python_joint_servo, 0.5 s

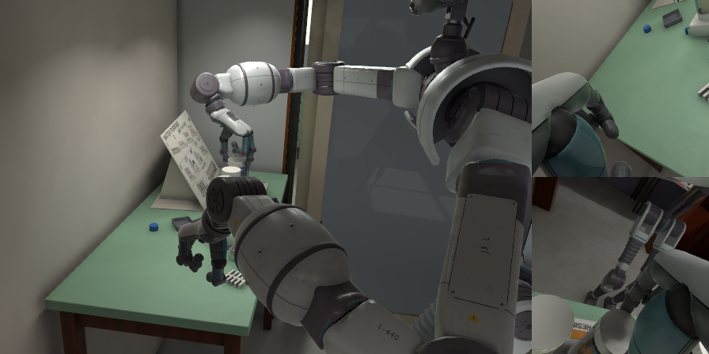R joints 103 53 -88 88 115 -109 -125, 631 -340 206, 0 -1 -100, -96 28 0, 39, tips 21 17 153, 21 98 155, 9 54 93. L joints 36 60 -24 129 55 -67 15, 561 250 134, 0 0 -100, -85 53 0, 18, tips 24 -31 133, 25 -86 136, 9 -54 93. Torso joints 496. Base. Camera 315 1028 663, 15 -93 -34, -98 -18 6
right.servo_j([1.804, 0.925, -1.539, 1.533, 2.007, -1.901, -2.180])
right.gripper.move(0.039)
right.move_thumb(0.021, 0.017, 0.153)
right.move_index(0.021, 0.098, 0.155)
right.move_middle(0.009, 0.054, 0.093)
left.servo_j([0.632, 1.055, -0.416, 2.252, 0.954, -1.170, 0.260])
left.gripper.move(0.018)
left.move_thumb(0.024, -0.031, 0.133)
left.move_index(0.025, -0.086, 0.136)
left.move_middle(0.009, -0.054, 0.093)
torso.move(0.496)
base.move(0.000, 0.000, 0.000)

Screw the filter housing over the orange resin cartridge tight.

right.servo_j([1.788, 0.955, -1.521, 1.527, 2.061, -1.817, -2.016])
right.gripper.move(0.020)
right.move_thumb(0.021, 0.023, 0.153)
right.move_index(0.021, 0.093, 0.155)
left.servo_j([0.630, 1.054, -0.416, 2.251, 0.953, -1.169, 0.259])
left.move_index(0.025, -0.085, 0.135)
